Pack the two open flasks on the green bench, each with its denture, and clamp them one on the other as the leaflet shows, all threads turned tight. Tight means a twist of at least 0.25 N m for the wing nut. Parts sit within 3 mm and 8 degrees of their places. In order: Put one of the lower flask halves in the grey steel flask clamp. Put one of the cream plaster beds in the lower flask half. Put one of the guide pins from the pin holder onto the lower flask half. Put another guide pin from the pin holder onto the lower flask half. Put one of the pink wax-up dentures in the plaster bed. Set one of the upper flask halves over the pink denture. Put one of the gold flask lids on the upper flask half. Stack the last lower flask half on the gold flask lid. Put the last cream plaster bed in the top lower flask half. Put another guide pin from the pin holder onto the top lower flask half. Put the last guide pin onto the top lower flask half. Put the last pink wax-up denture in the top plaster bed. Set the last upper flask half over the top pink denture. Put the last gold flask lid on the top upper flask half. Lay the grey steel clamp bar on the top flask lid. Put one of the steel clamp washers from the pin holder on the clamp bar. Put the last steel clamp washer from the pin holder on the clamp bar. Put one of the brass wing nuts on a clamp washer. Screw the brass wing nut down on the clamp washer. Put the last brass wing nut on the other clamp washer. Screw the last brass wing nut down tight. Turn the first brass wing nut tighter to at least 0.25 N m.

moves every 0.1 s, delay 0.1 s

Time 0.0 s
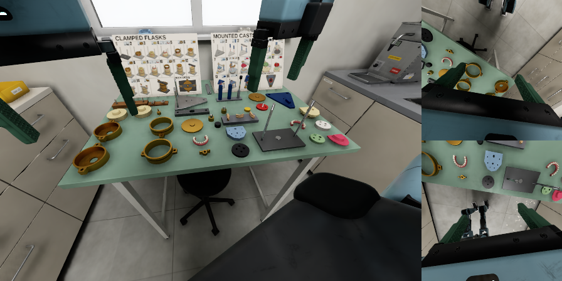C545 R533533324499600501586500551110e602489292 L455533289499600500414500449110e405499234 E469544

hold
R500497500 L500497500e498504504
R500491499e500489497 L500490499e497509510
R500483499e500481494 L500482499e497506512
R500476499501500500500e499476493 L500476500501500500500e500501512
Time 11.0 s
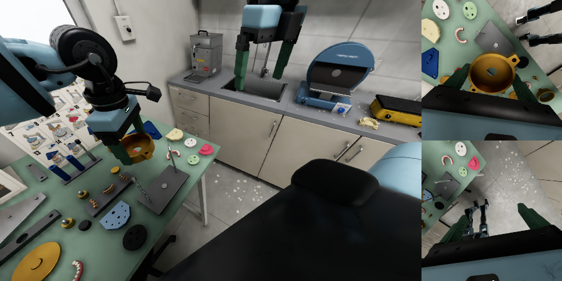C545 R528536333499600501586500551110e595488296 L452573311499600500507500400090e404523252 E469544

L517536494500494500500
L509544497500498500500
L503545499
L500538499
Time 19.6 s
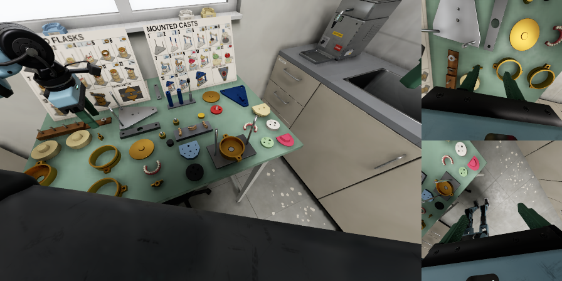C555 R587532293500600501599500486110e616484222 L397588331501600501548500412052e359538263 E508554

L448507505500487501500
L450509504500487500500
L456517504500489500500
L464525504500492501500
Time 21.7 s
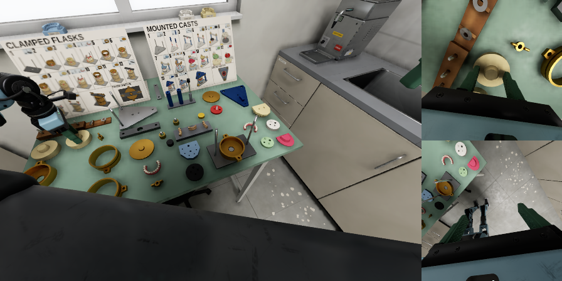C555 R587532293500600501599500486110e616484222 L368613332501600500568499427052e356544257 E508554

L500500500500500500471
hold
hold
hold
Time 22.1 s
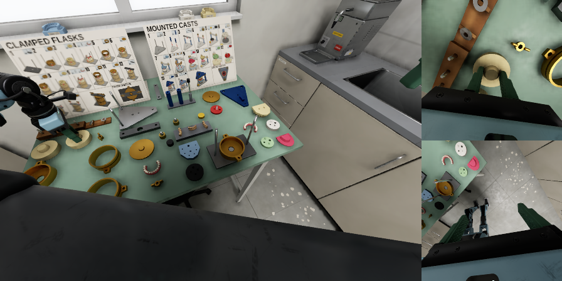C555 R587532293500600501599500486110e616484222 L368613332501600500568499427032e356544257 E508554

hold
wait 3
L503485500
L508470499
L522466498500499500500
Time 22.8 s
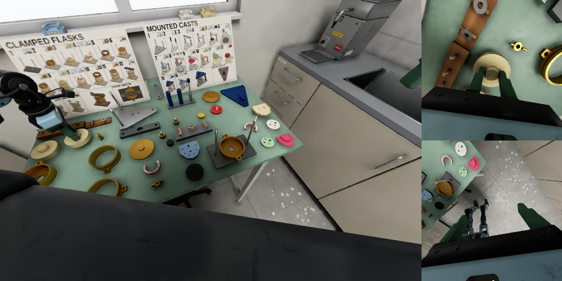C555 R587532293500600501599500486110e617484222 L369608332501600500568499427032e356544256 E508554

L536472497500498500500
L546478498500497500500e503491511
L551482497500497500500e505489514
L553484496500497500500
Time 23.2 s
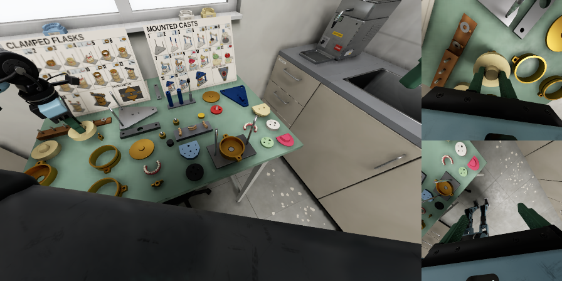C555 R587532293500600501599500486110e616484222 L388596331501600501571500430032e358540260 E508554

L554485495
L553484496500498500500
L553485496499497500500
L553485496499497499500e517486528
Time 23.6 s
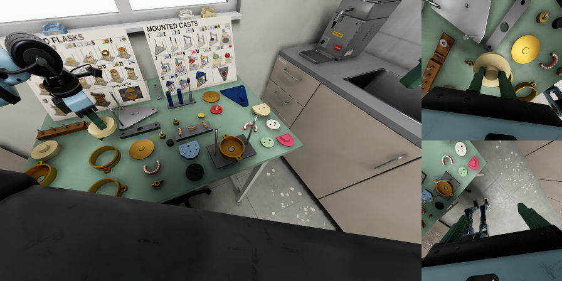C555 R587532293500600501599500486110e616484222 L412589329500600500574500432032e363536269 E508554

L554484496500497499500e520484527
L553484496e523484528
L553484496500498500500e526484529
L553485496500497500500e529484529
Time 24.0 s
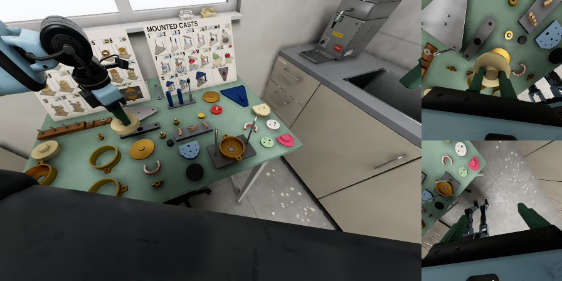C555 R587532293500600501599500486110e616484222 L435583327500600500576500435032e373530282 E508554

L553485496500497500500e532484528
L553484496500497499500e535485527
L553484496500497499500e538484525
L553484496500497500500e540484523
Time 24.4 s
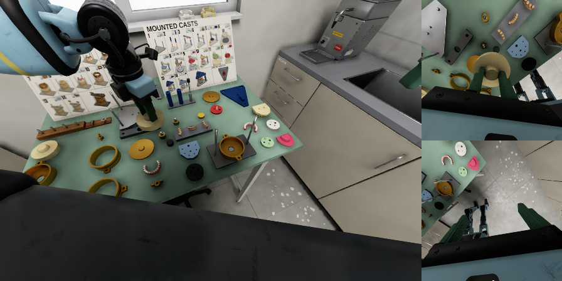C555 R587532293500600501599500486110e616484222 L458576325500600500579500439032e388522294 E508554

L553485496500498500500e544484521
L553485496500498500500e544486518
L553484496500497499500e545487515
L552488496500497499500e548487512
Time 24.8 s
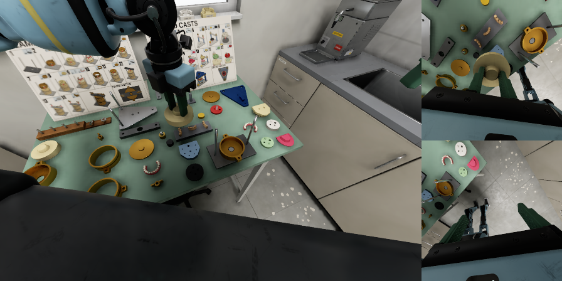C555 R587532293500600501599500486110e616484222 L481569323500600500582500442032e408516302 E508554

L552491496500498500500
L553494496500498500500
L554498495500497500500
L549508496500497500500
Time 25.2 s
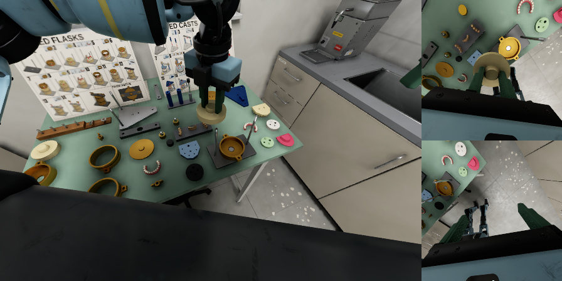C555 R587532293500600501599500486110e616484222 L505567322499600500584501446032e430513306 E508554

L542519497501498499500
L527533498501499499500
L512545499
L503552500
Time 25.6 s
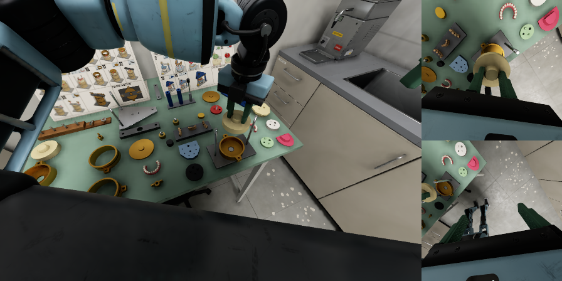C555 R587532293500600501599500486110e616484222 L517577321499600501585501447032e442517307 E508554

L500552500e503523506
L499542499e503517504
L500529499500500500500
L500517499
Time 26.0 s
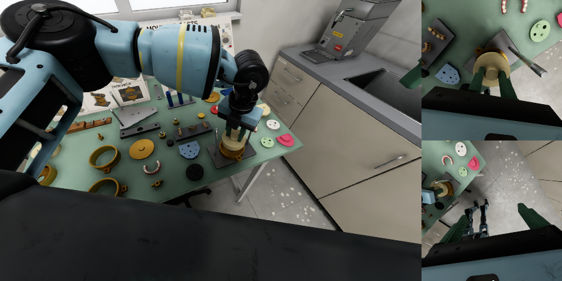C555 R587532293500600501599500486110e616484222 L518599321499600500585501447032e444528310 E508554

L500507500
L499503500
hold
hold
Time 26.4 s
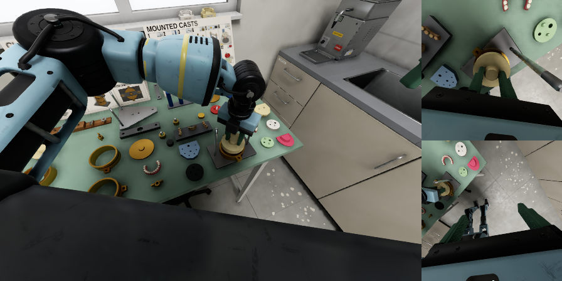C555 R587532293500600501599500486110e616484222 L518601321499600500585501447032e444529310 E508554

L500500500
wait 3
L500501499
L500503498
L499508499
L499512500
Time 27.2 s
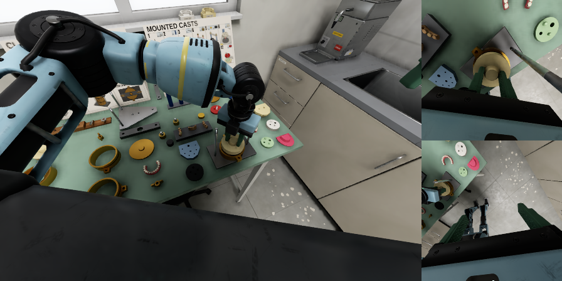C555 R587532293500600501599500486110e616484222 L517603320499600500585501447032e444530310 E508554

L500515500
L501513499
L500508499
L500502500
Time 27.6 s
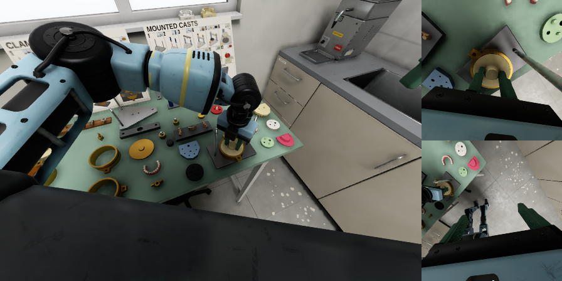C555 R587532293500600501599500486110e616484222 L518608320499600501585501447032e445533311 E508554

hold
hold
L500502500500500500512
hold
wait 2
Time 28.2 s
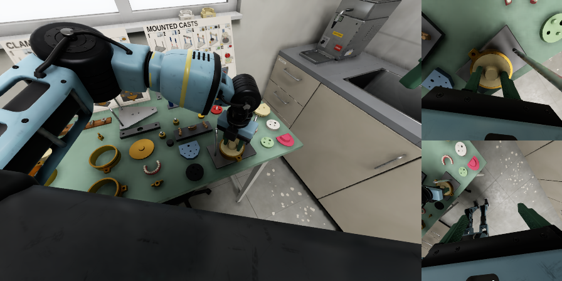C555 R587532293500600501599500486110e616484222 L518609320499600501585501447044e445533311 E508554

L499493501
L499478501
L496463501500500499478
L491454501
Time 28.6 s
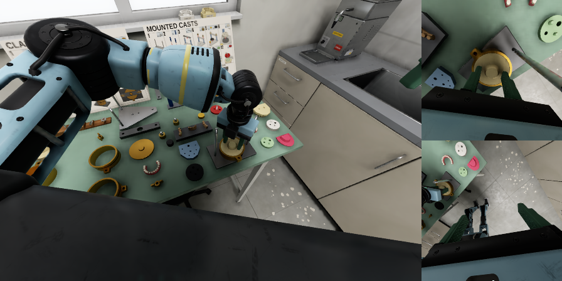C555 R587532293500600501599500486110e616484222 L517602320500600501585501447043e442529310 E508554

L488450502
L487450503500500501500
Re500500500 L481456504e483475493
L472465506
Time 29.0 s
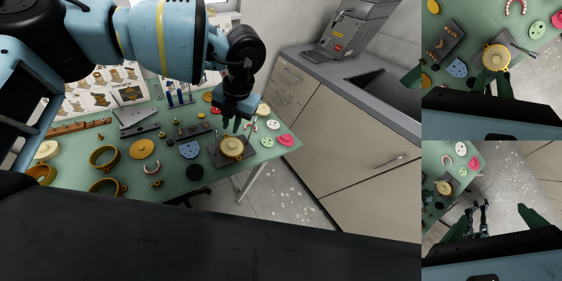C555 R587532293500600501599500486110e616484222 L512581321500600501585500447022e435518308 E508554

L462477507
L454490509
L450500510
L448505510
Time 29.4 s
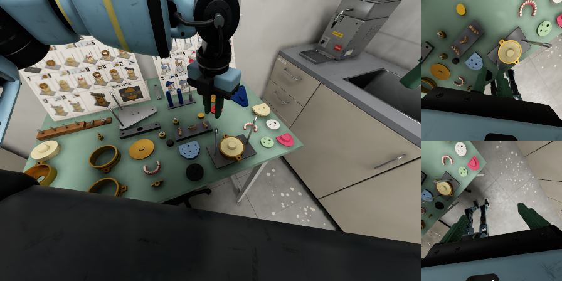C555 R587532293500600501599500486110e616484222 L497573324500600501585500447022e423515306 E508554

L448506510
L448507510e457507486
L448507509e459505483
L448507510
